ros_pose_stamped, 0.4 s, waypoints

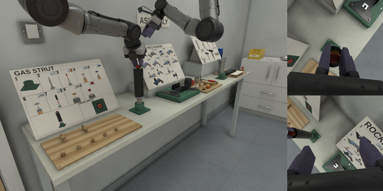R 304 -165 1169, 37 44 -82, 76 -65 0, 94. L 210 29 1038, 19 -51 -84, -94 -35 0, 21. Base. Camera -330 670 1168, 59 -73 -34, -79 -62 -3
right_pose: {position: {x: 0.3043, y: -0.1652, z: 1.1686}, orientation: {x: -0.865, y: -0.402, z: -0.272, w: 0.125}}
right_gripper: {position: 0.0940}
left_pose: {position: {x: 0.2095, y: 0.0286, z: 1.0378}, orientation: {x: 0.788, y: -0.546, z: 0.236, w: 0.162}}
left_gripper: {position: 0.0209}
base: {forward: 0.0000, left: 0.0000, turn_left: 0.000}

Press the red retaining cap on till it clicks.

right_pose: {position: {x: 0.3041, y: -0.1653, z: 1.1684}, orientation: {x: -0.866, y: -0.402, z: -0.272, w: 0.125}}
left_pose: {position: {x: 0.2093, y: 0.0294, z: 1.0341}, orientation: {x: 0.788, y: -0.545, z: 0.235, w: 0.161}}
left_gripper: {position: 0.0132}
base: {forward: 0.0000, left: 0.0001, turn_left: -0.001}
